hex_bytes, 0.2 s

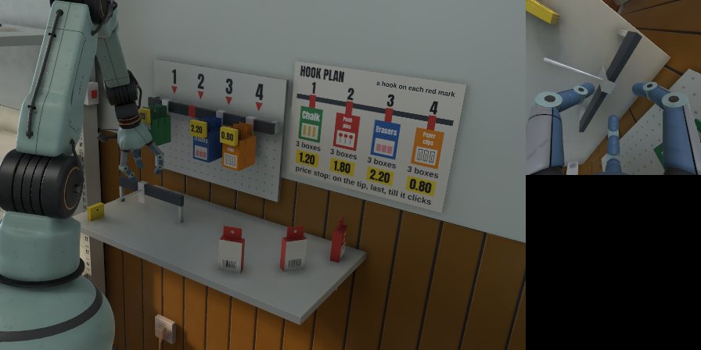R -310 505 1397, 16 96 24, 53 -29 80, 63, tips 0 -39 147, 34 20 147, -34 20 147. Base. Camera 626, 2 34 94, 100 -6 0

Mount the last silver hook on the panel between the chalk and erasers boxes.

80F7FF8A38018107C9A0C80083E8017C57DB7FE8357DB800800800800
